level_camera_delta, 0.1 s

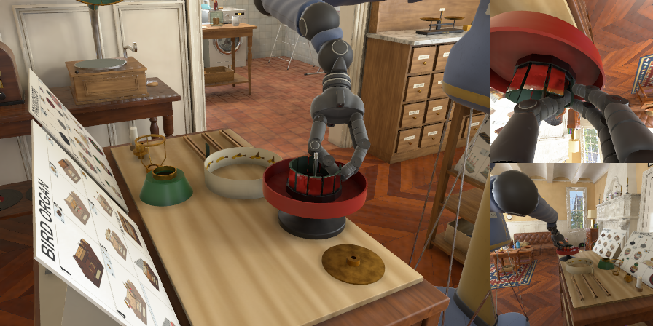R 191 359 749, -4 72 -69, 100 -1 -8, 0, tips 0 -10 176, 15 10 177, -15 10 178. Camera 493, 0 42 91, 100 0 0

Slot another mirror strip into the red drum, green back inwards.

R500500500t500501500i500499500m500499500
